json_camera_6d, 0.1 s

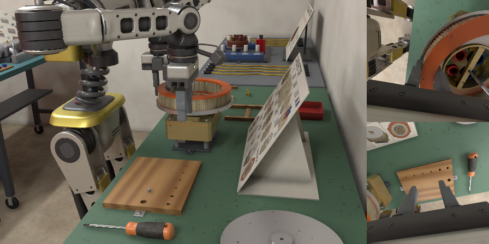R 4 -23 949, 3 93 36, -23 36 -91, 46. L -63 -95 1280, 4 94 34, 97 4 -23, 24. Base. Camera 529, -4 -93 -36
{"right": {"position": [0.004, -0.023, 0.949], "rotation": [0.973, 0.054, -0.223, -0.228, 0.355, -0.907], "gripper": 0.046}, "left": {"position": [-0.063, -0.095, 1.280], "rotation": [0.225, -0.344, 0.912, 0.973, 0.038, -0.226], "gripper": 0.024}, "base": [0.000, 0.000, 0.000]}

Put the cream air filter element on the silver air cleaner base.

{"right": {"position": [0.003, -0.023, 0.949], "rotation": [0.973, 0.053, -0.223, -0.227, 0.355, -0.907], "gripper": 0.046}, "left": {"position": [-0.063, -0.092, 1.281], "rotation": [0.225, -0.345, 0.911, 0.973, 0.036, -0.226], "gripper": 0.020}, "base": [0.000, 0.000, 0.000]}
